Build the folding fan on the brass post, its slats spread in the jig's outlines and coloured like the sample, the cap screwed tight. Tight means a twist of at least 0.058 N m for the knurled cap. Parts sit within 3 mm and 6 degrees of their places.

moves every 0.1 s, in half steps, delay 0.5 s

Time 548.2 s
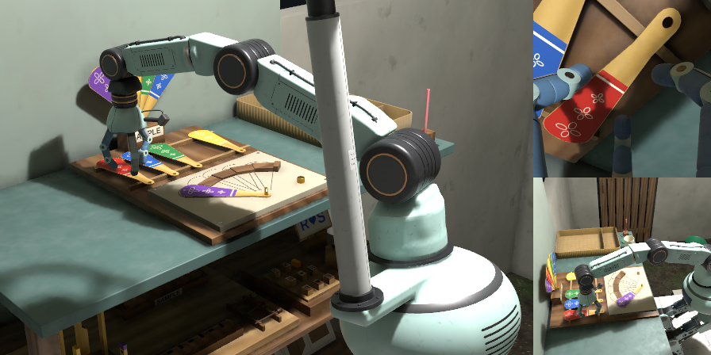C524 R415679674500600499438499421061t500461646i533519646m467520647e488606626

R500520500t500501500i498499500m502498500
R500526500t500502500i496498499m504497499
R500524500t500504500i496498500m504497500
R500514500
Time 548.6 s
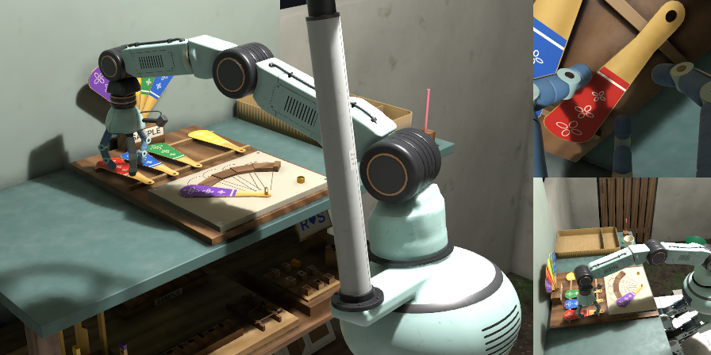C524 R415679675499600500438499421061t500461646i533519646m467520647e487608626

Rt500504500i497498500m504498500
Rt500499500i496497500m499500500
Rt500503499i497498499m503497499
Ri498498499
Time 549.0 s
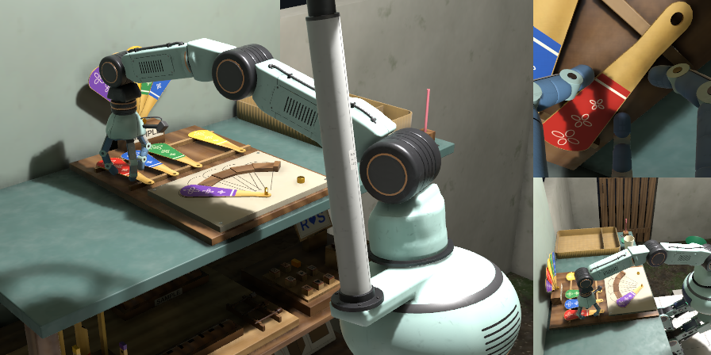C524 R415684675499600500438499421054t500464646i530517646m471517646e487609626

Rt500504499m504497499
R500498500i500499500m502498499
R500482500
R504466499m501497499
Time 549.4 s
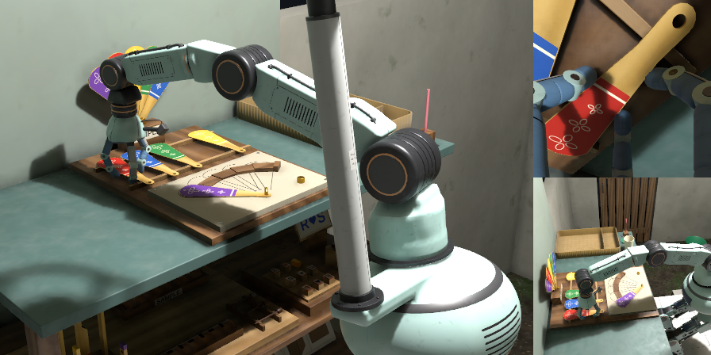C524 R415685675499600500438499421048t500465647i526516646m473516647e487610627

R526458489500496500500
R552460479500492500500
R575474471500490500500
R588492467499488498500
R591500464499488498500i500498500m500497500
